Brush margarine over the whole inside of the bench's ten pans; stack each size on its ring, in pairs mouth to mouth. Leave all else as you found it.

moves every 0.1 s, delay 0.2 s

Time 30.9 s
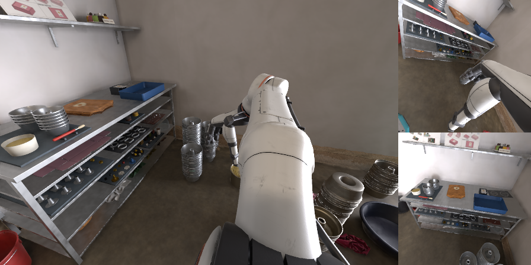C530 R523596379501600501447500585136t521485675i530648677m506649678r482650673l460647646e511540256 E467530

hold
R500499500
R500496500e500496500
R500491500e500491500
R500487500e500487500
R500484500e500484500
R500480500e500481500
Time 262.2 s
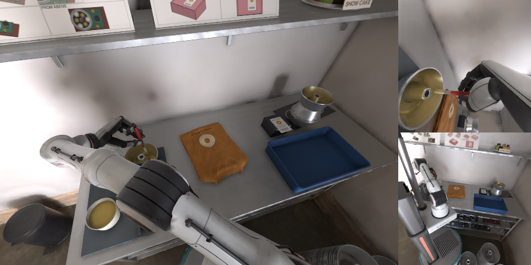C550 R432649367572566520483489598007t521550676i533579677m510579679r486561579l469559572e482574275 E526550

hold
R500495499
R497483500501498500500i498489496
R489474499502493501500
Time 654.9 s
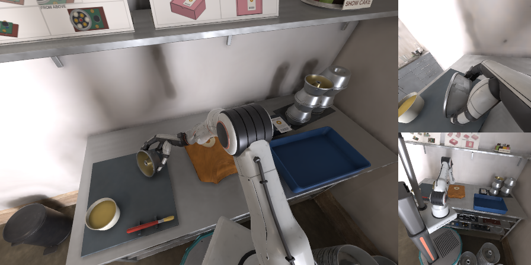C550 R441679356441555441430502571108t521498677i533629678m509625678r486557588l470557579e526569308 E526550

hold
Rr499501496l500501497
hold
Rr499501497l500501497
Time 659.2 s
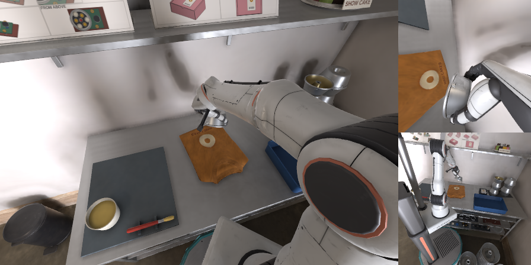C550 R522637395552579531431518571108t521498677i533629678m509625678r486560579l469560572e541535264 E526550

R561479517504508495500
R561479517504508495500
R562478517504508495500
R562478517504508495500
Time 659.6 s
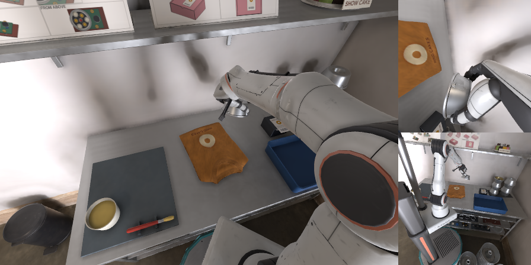C550 R548627403560574530440516579108t521498677i533629678m509625678r486560579l469560572e545534264 E526550

R562478518505509495500
R561480518505509496500
R561480518504508496500t500533500r499501500
R563480519504508496500
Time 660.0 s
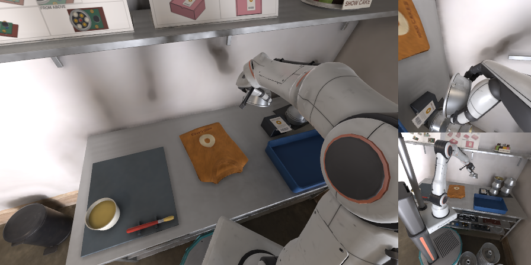C550 R575618411568568527451515586108t521498677i533629678m509625678r486560579l469560572e549536268 E526550

R562481520505509496500
R563483521506509496500
R563485522506509497500
R563488523505509497500
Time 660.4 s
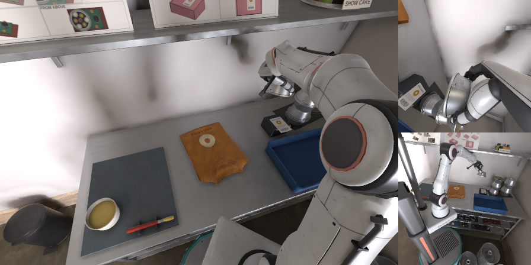C550 R601609419574564522463511592108t521498677i533629678m509625678r485561580l469560572e554539276 E526550

R563491523506509497500
R563495523506508497500
R563498522506508496500
R560502520506508496500
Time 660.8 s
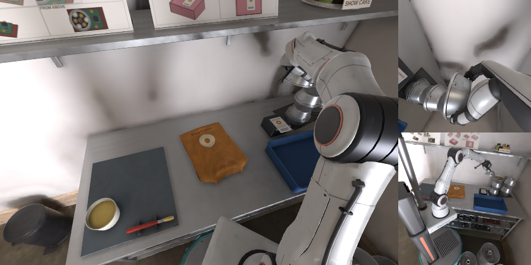C550 R627603429578560516476505597108t521498677i534629678m509625678r485561580l469560572e562547288 E526550

R553505517506507497500
R541504511505505497500t502533501
R529504506504503498500
R516502502503502498500
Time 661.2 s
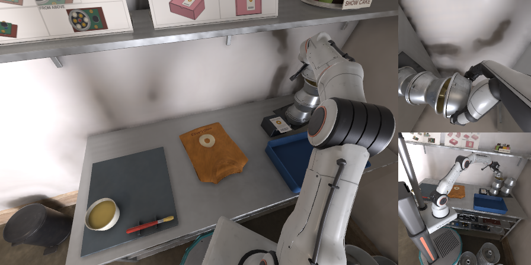C550 R649603437581557511487500599108t521498677i534629678m509625678r485561580l469560572e571560301 E526550

hold
hold
hold
hold
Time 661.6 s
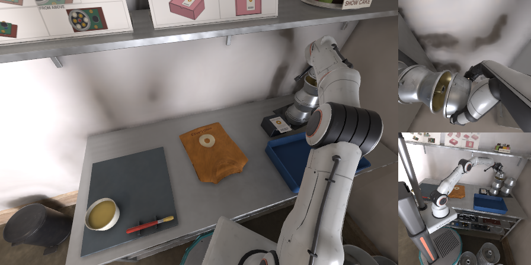C550 R660604440583555509492495600108t521497677i534629678m509625678r485561580l469560572e574565304 E526550

R500500498
R500501498
hold
hold
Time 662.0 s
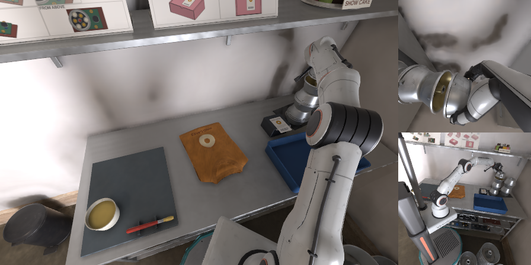C550 R660605440583554510492495600108t521497677i534629678m509625678r485561580l469560572e574565304 E526550

hold
R499506496502500498500
R497513495503500497500
R496514496502500497500
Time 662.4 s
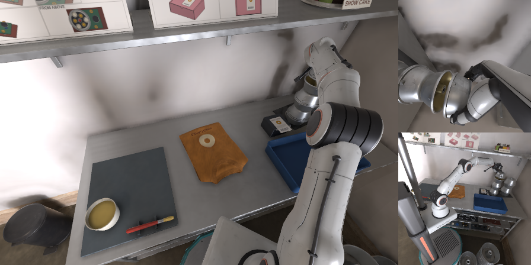C550 R660605440584554510492495600108t521498677i533629678m509625678r485561580l469560572e574565304 E526550

R498509498
R500508498
R500507498
R500504498
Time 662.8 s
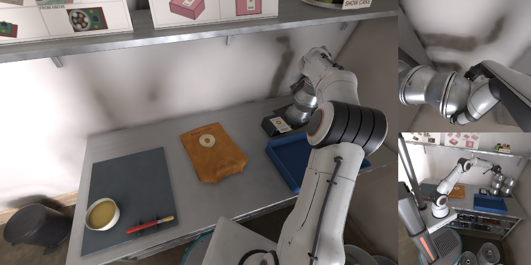C550 R659610439585551511492492599108t521497677i534629678m509625678r485561580l469560572e573563303 E526550

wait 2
Rt502524502i499488501m500488499
Rt501508501i500496500m500496500
Rt500499500i500501500m500501500
Rt500499500i500501500m500501500
Rt500499500i500502500m500502500
Rt501499500i500502500m500502500
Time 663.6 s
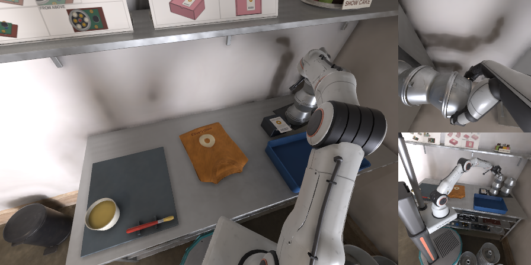C550 R659612439585551511492492599111t520496677i533630678m508626678r485561580l469560572e573563303 E526550

Rt501496500i500507500m500507500r500499502l500499502
Rt502491499i501514500m500518500r501496504l500500504
Rt501491499i500511501m500517500r500497509l500498505
Rr500500506l501497508
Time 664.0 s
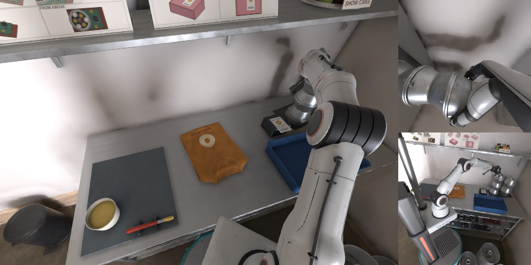C550 R659612439585551511492493599118t520493676i533634678m508630678r485560580l469560573e573563303 E526550

Rt500499500i500501500r500500504l502496505
Rt500502501r500500503l501498504
Rr500500503l501500503
Rr500500503l501500502
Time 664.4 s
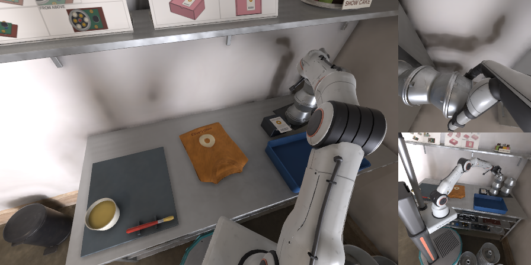C550 R659613439585551511492493599136t521484675i533639680m508647678r486558588l469556581e573563303 E526550

R500497498r500500503l501500502
R497486498l500500501
R493474498r500500502
R484467496
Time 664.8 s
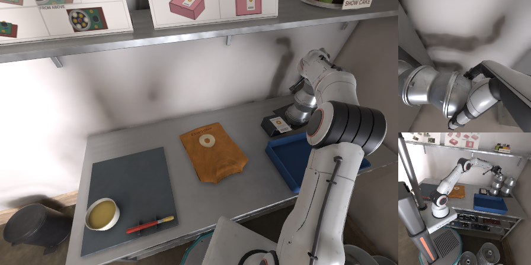C550 R659612439585551511492493599136t521487676i533644678m508647678r486557592l470555584e573563303 E526550

R479470495
R484481496
hold
hold
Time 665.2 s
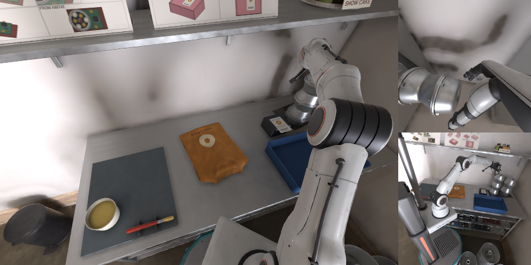C550 R653601438585551511491492599136t521486676i533644678m508647678r486557594l470555585e570559300 E526550

hold
hold
hold
R500498498
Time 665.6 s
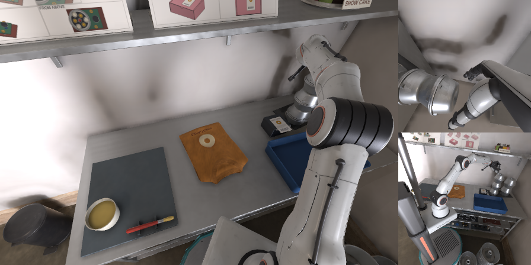C550 R652600438585551511492493599136t521486676i533644678m508647678r486557594l470555585e569558300 E526550

R500497498
hold
hold
hold
R511495492502502502500
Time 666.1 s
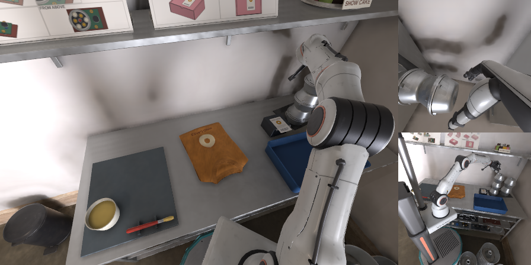C550 R652599438585551511492493599136t521486676i533644678m508647678r486557594l470555585e569558300 E526550

R524491484503506504500
R537488475504509507500
R543490469504511509500
R547497462503513511500
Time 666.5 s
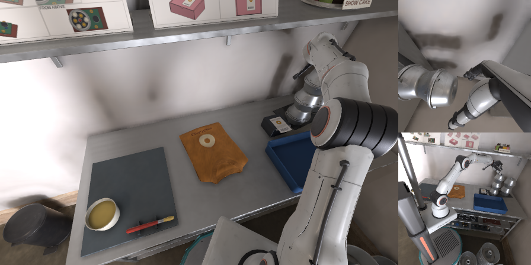C550 R658597433584554508498490599136t521486676i533644678m508647678r486557594l470555585e571558299 E526550

R547506458502514512500
R541519457499513513500
R532531458496511513500
R521541460494510514500
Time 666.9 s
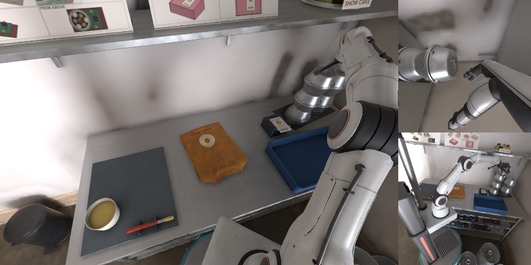C550 R678598416573568495519487597136t521486676i533644678m508647678r486557594l470555585e578558296 E526550

R512547463492508514500
R503552466491506515500
R494553469490504516500
R484552472490503517500
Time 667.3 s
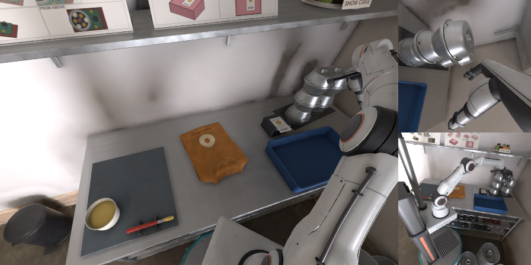C550 R685618399556580479533502594136t521486676i533644678m508647678r486557594l470555585e584559294 E526550

R475550475490501518500
R465545481491499520500
R456537485493497522500
R451526487495495524500
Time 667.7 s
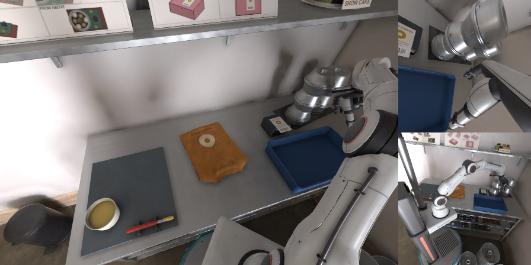C550 R676642387533588466532524592136t521486676i533644678m508647678r486557594l470555585e588562294 E526550

R450516487497494526500
R460507485499495526500
R472503483501497523500
R483500484502499518500
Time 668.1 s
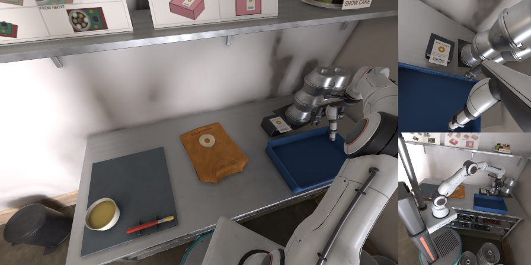C550 R656652382508592461516537592136t521486676i533644678m508647678r486557594l470555585e590564294 E526550

R490498487501499513500
R496498492500500507500
R499499497
hold
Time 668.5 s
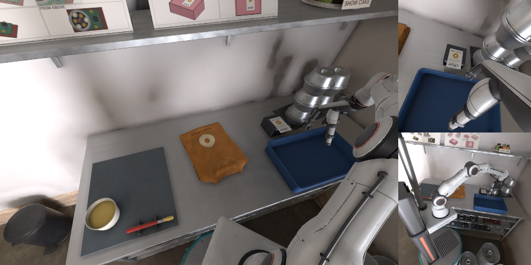C550 R646653376485592463502538593136t521486676i534644678m508647678r486557594l470555585e594564292 E526550

R499499500500500500500
Ri500503499
Rt524514503i501512495m500505500r500499502
Rt567554494i502528487m500524496r499500524l500499506
Rt582595469i504547471m499549484r494538568l495510541
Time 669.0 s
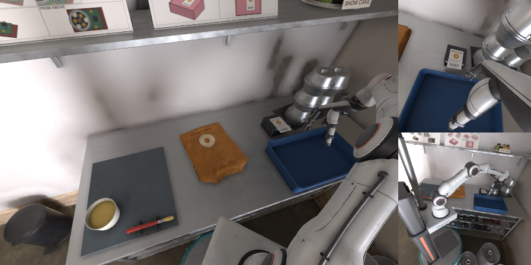C550 R646653376483591463501538593136t521486676i533645678m508647678r486557594l470555585e594565292 E526550

Rt550619442i503547466m498551477r489612564l482559562
Rt492608436i503535469m498541473r491637518l467606533
Rt468566460i501516484r495603474l478599496
Rt476525486i501506492m499511490l496558474
